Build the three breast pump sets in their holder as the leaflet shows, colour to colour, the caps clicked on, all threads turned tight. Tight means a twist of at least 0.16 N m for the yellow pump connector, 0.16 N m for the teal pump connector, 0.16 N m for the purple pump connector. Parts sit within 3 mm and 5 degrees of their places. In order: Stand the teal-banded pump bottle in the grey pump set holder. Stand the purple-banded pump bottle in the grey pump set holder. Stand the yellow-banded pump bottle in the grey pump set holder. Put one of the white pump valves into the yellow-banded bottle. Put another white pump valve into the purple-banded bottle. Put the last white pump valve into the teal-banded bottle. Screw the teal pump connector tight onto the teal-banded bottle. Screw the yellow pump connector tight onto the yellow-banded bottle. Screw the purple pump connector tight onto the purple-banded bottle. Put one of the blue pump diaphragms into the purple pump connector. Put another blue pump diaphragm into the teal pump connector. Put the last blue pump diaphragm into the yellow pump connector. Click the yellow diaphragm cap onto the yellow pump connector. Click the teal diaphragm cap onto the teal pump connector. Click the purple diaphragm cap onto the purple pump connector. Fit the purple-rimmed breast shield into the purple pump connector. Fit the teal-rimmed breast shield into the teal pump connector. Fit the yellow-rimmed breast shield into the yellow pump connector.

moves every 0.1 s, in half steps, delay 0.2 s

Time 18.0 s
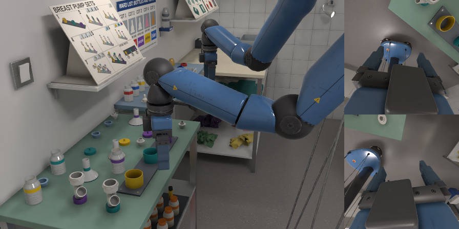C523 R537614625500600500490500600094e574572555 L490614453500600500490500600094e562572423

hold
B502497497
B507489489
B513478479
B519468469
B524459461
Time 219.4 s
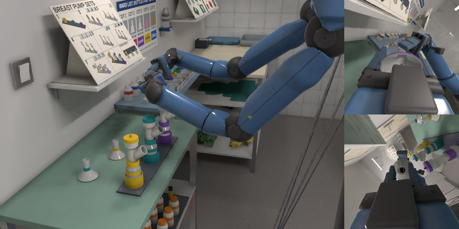C523 R474600592460517410537593501036e565594603 L475600594486507599587453515079e549610492

R536506535540500522500 L529508453482478500500
R556506523549500528500 L535510464476470501500
R566504514551500530500 L535512474471464500500
R572504509553498529500 L529514482467460501500
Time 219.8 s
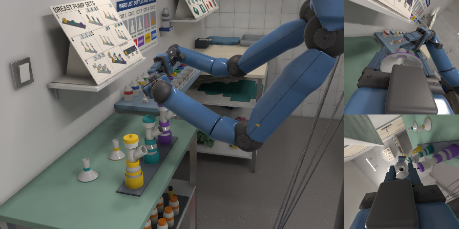C523 R477601600458527414528595516036e567594606 L478601584477514596585454527079e557616486

R573504507557498529500 L519514484465458501500
R573504505559498526500 L530522479467458499500
R573504505559498526500 L555532472467458499500
R573502507560498524500 L569544467465458501500
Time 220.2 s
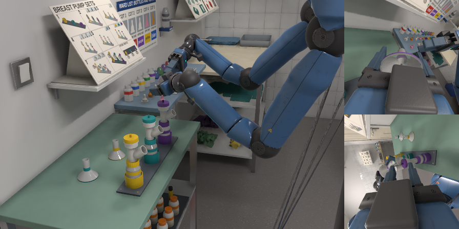C523 R493602603449550430508583555036e580607600 L485604579451535580573466560079e567620485

R573500507560500522500 L568556465465456501500
R573500507560500520500 L553564470465458499500
R573500509561502518500 L536570478467462499500
R566504510558504514500 L514560489480474500500
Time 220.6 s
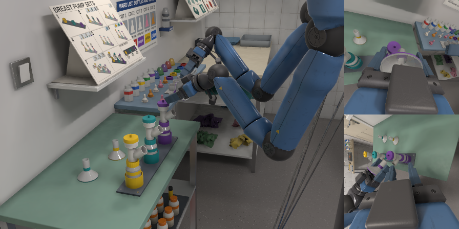C523 R509603604439567458495550587036e592617592 L498614572429551549549485586079e578623485

R557510508553504511500 L493540497492490500500
R542516503536502507500 L488520501
R522524499515500503500 L494506501
R508520500
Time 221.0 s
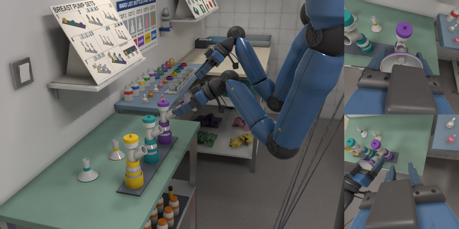C523 R524604606430571492495507600036e606624580 L502626569422557526531500595079e581623487

hold
hold
L500500500
hold
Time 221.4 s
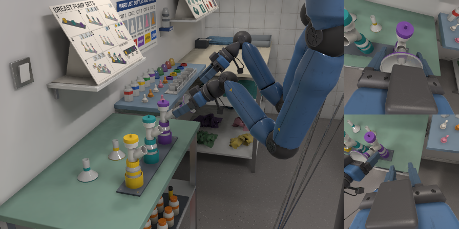C523 R527607606429571496495500600036e612625576 L501627569422557526531499595079e581623488

hold
hold
hold
L498500500
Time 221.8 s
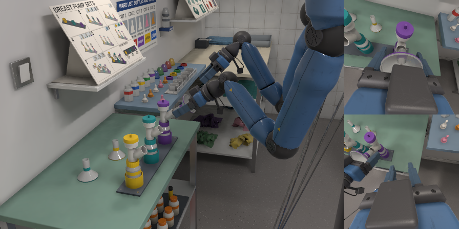C523 R527607606429571496495500600036e611625576 L501627569422557526531499595079e581623488

L496504499500500498500
L493506497
L491506498500500498500
L492506500
L494506501502498500500
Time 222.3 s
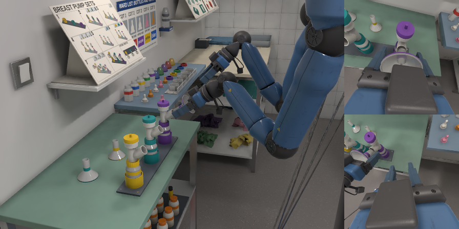C523 R527607606429571496495500600036e611625576 L500628569423558526531499595079e580622488

L495504503506496499500
L497502503511492496500
L498502500519486494500
L498502500525482493500
